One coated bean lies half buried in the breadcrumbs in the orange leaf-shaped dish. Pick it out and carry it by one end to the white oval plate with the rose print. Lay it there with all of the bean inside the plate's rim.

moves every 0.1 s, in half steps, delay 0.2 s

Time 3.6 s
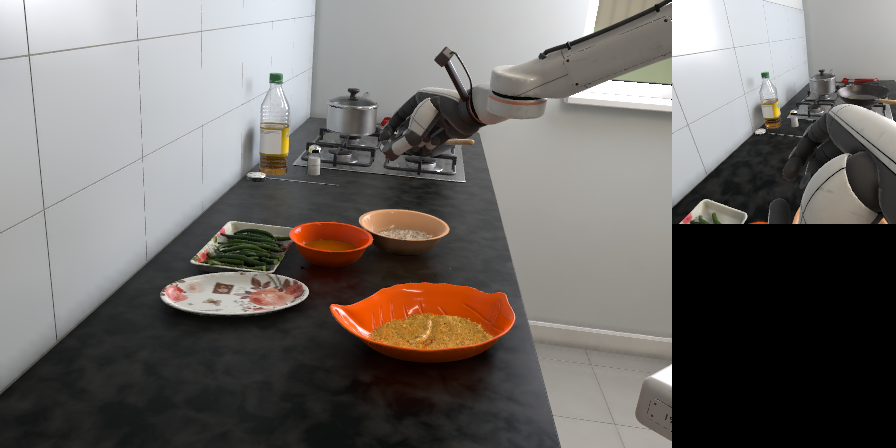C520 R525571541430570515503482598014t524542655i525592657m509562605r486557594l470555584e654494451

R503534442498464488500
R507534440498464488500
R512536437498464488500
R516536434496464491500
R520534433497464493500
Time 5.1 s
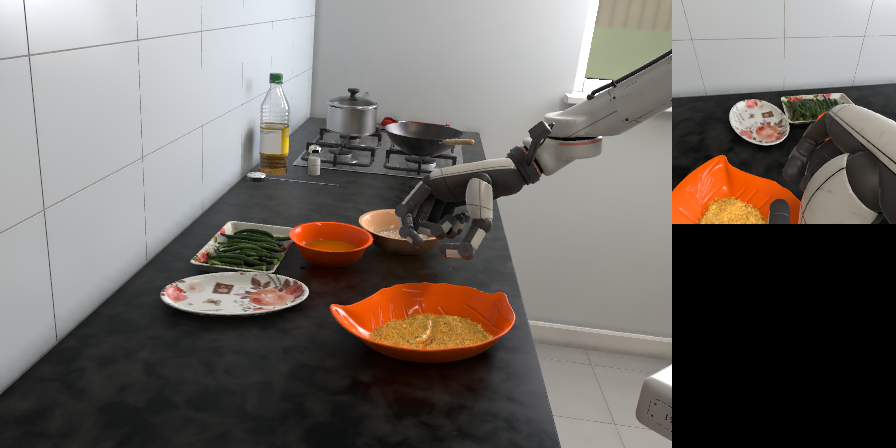C520 R545599485466582455417496555014t524542655i525592657m509562605r486557594l470555584e664494445

R524512469495486497500
R517506480
hold
hold
R498502498
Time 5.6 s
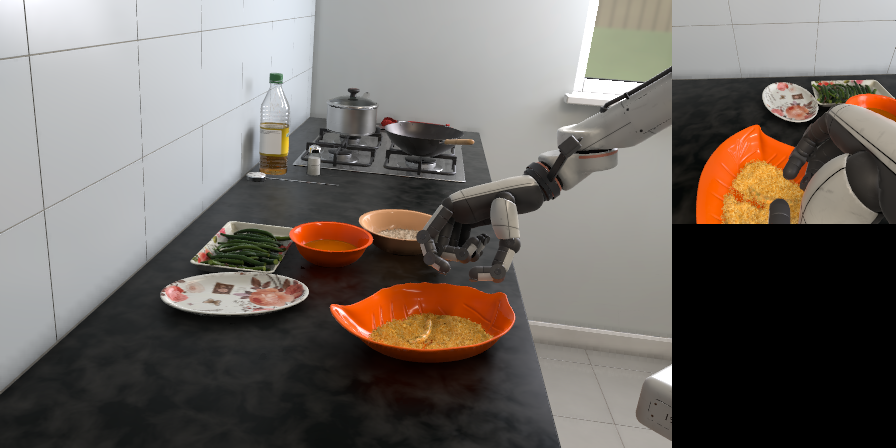C520 R554603474474581448410500544014t524542655i525592657m509562605r486557594l470555584e666494443

R488510490502502500500
R476518480504506497500
R466528474507510495500
R460534471509514496500
R459542469511516496500
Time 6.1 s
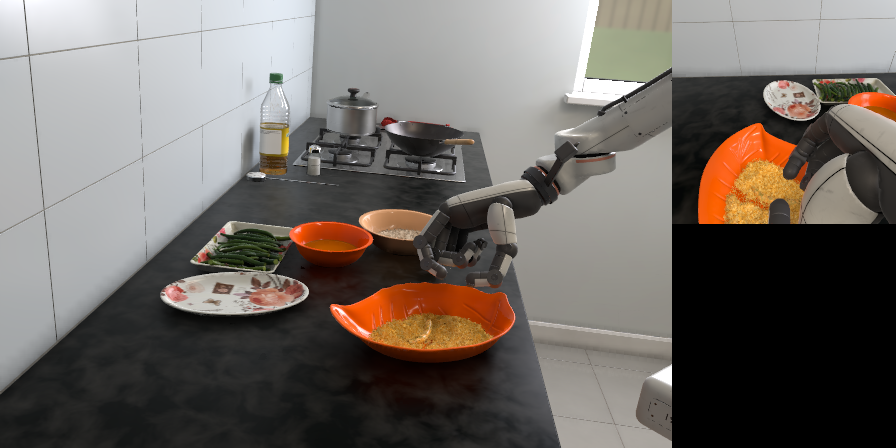C520 R551606472474582449411500545014t524542655i525592657m509562605r486557594l470555584e665494444

R461546469511518496500
R471542475509514496500
R480536481506510497500
R487528488504506499500
R493524493
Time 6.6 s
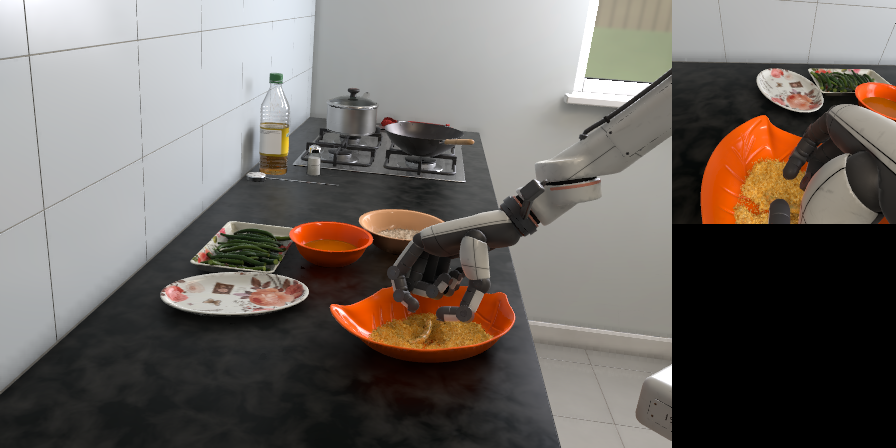C520 R541617465473587460417500556014t524542655i525592657m509562605r486557594l470556584e659494448

R495522495
R495520497
R498518498
R500514500
R500506500
